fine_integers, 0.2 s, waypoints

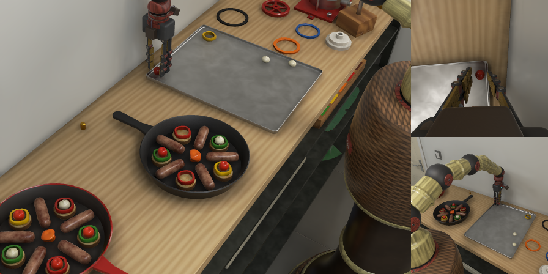R 770 -340 40, 0 1 -100, 87 -50 -1, 40. Base. Camera 621 1237 1226, -1 -73 -68, -100 -5 7
77025,-34044,3963,-27123,-15696,12,4015,0,0,0

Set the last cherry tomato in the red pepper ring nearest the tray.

77026,-34064,3615,-27106,-15682,27,2014,10,2,2
